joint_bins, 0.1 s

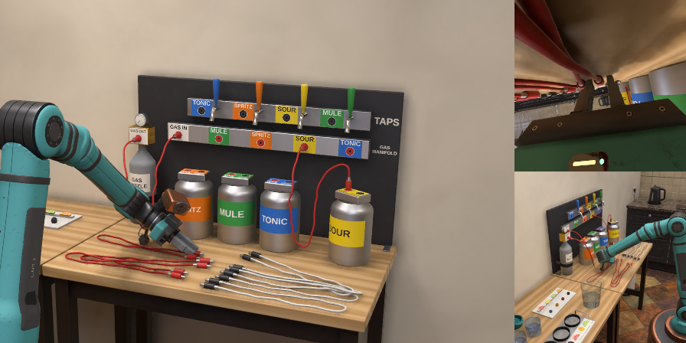R joints 15 10 117 -63 68 121, 616 -335 797, -17 -81 -56, 98 -20 0, 24. Camera -1212 -557 1493, 97 2 -24, 3 -100 3

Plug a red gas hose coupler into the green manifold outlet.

128 128 128 128 128 128 1
